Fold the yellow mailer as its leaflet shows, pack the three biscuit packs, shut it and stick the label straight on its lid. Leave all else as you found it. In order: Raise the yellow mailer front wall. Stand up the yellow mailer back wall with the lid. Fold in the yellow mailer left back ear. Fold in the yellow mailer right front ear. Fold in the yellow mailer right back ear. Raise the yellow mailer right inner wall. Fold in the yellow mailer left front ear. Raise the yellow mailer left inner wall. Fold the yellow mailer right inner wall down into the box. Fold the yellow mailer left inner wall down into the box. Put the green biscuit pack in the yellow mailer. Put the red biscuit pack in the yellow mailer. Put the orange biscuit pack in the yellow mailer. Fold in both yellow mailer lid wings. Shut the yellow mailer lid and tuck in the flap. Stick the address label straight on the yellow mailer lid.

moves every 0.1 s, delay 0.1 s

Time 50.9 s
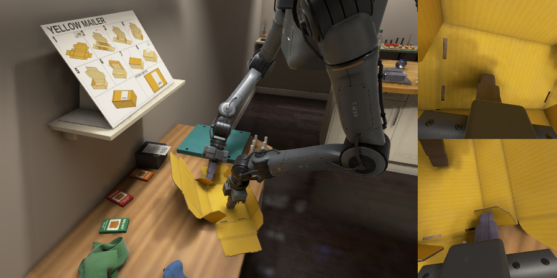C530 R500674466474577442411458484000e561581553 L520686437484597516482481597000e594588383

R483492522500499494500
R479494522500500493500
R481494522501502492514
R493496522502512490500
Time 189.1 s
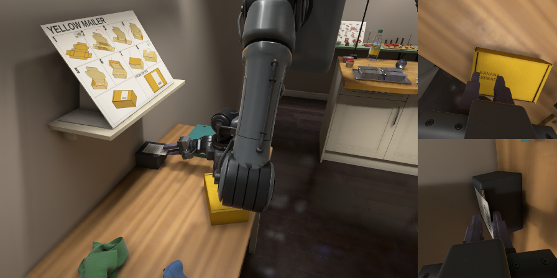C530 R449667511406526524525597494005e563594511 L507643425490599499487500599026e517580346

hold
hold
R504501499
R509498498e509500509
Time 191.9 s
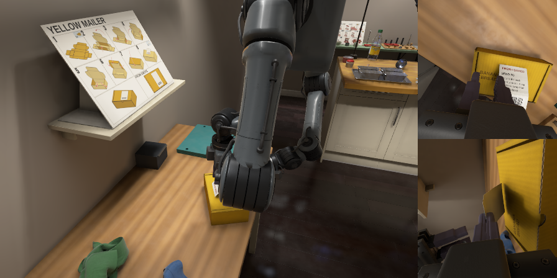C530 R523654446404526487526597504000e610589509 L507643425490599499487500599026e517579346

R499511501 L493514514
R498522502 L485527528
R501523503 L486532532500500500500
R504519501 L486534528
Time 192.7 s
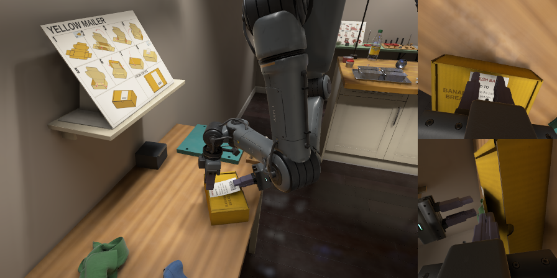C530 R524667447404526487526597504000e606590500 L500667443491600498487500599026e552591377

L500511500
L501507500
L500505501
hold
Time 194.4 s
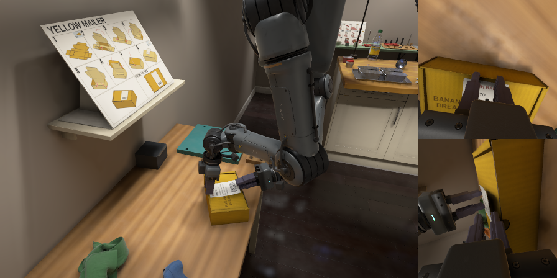C530 R530666447404526487526597504014e611588502 L500670443490600499487500599026e555591379

R521508503
R514516503
R505519502500500500486
R496517500
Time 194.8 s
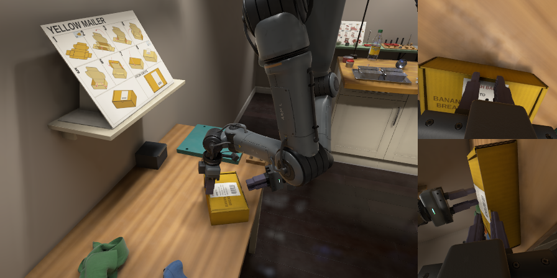C530 R538671448404526487526597504014e611588496 L500670443490600499487500599026e555591379

R490512499e483505488
R487506499e486504494
R490502500
R496501500
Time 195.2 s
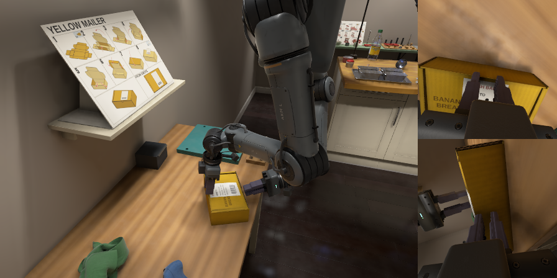C530 R533675448404526487526597503000e605589492 L500670443490600499487500599026e555591379

L504505501
L510505502
L518505503
L526506504
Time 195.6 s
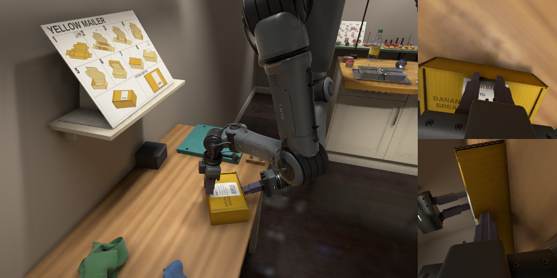C530 R533675447404526487526597504000e605589492 L501670443489599499487500599026e555591378

L529505505
L529505504
L530505504
L530505504
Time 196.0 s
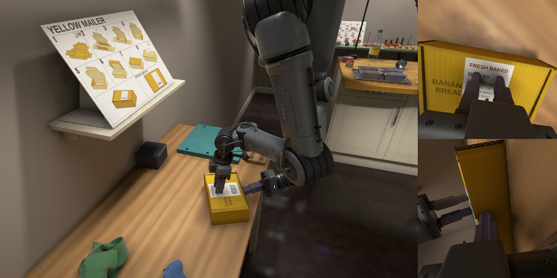C530 R533675448404526487526597504000e605589492 L510670444489599499487500599026e557590377

L528505504
L526505504
L522504503
L520504503
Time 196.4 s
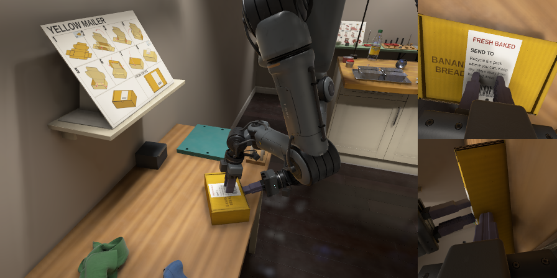C530 R533675448404526487526596504000e605589492 L520671446488599499487500599026e561588377

L514504502
L509504501
hold
hold
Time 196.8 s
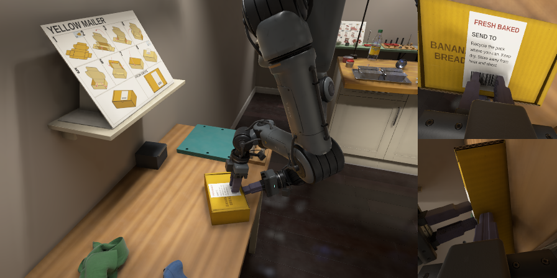C530 R533675448404526487526597504000e605589492 L524671446489599499487500599026e563588377

hold
L503497500
R500499500500500500521 L503490499500500499509e493502496
R509496501 L500483498500499500500
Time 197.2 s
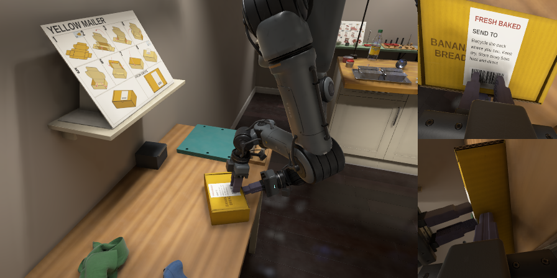C530 R533675448404526487526597503000e605589492 L525670446490599499487500599026e561588376

R519492503 L500479498
R524490504 L502479498
R523490503 L502478502501501500500e527493518
R525485503500500501540 L505476493500500500518e566476528
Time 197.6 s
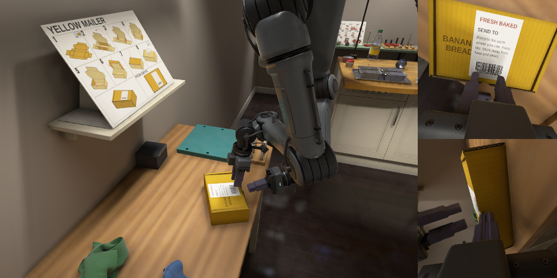C530 R540672449404526487526596504007e611588496 L526662445490599499486500599035e558589376

R535472506500500500539 L515473476e569466517
R532470504 L518469466499500500521e558462502
R515484502 L517467465e552457497
R501496500 L513473471e539461499
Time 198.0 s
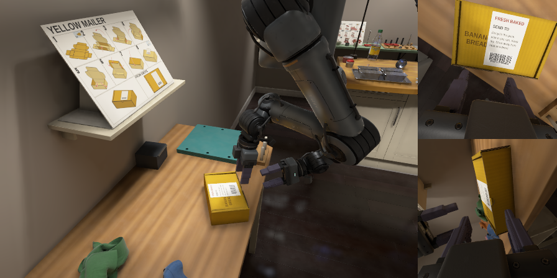C530 R553662450405527487527596504060e622583505 L531649438490600500487499599067e585576382

R498500499500500501500 L506487485e519480500
Le505495501
R500500501
hold
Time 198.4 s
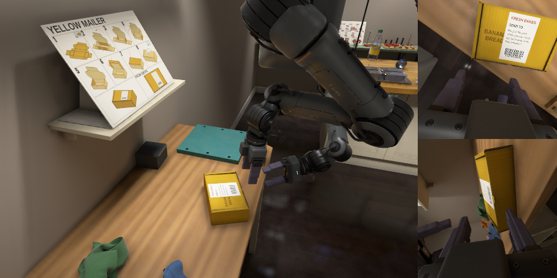C530 R553661450404526487526597503060e622583506 L534642430490599499487499599070e595566382

hold
hold
hold
hold
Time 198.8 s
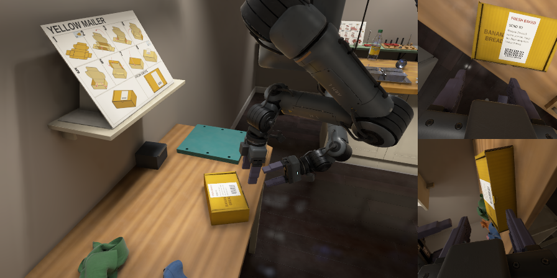C530 R553661450404526487526597503060e622583506 L534642430490599499487500599070e595566382

hold
hold
hold
hold
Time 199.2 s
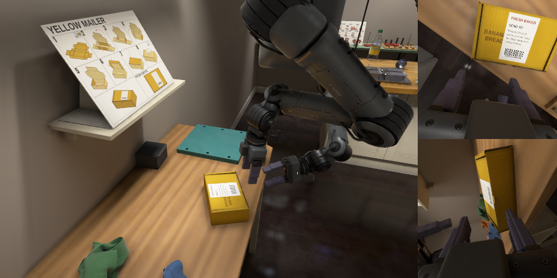C530 R553661450404526487526597503060e622583506 L534642430490599499487500599070e595566382

done
